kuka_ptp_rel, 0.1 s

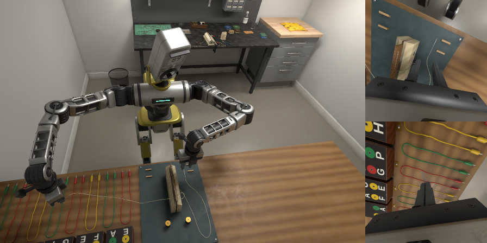R joints 115 59 -122 66 -74 86 65, 495 -473 960, 0 0 -100, -89 -46 0, 1. L joints 100 32 -95 103 -79 83 -101, 423 71 956, 0 -12 -99, -14 98 -11, 30. Torso joints 366. Base. Camera 915 -106 1808, -67 19 -72, 20 98 7

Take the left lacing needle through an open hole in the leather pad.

R: PTP_REL {A1 -0.79, A2 0.54, A3 0.29, A4 -4.09, A5 -0.35, A6 0.57, A7 -6.05}
R: GRIP(0.0)
L: PTP_REL {A1 -0.46, A2 -0.27, A3 -0.71, A4 1.76, A5 -1.12, A6 0.20, A7 -0.99}
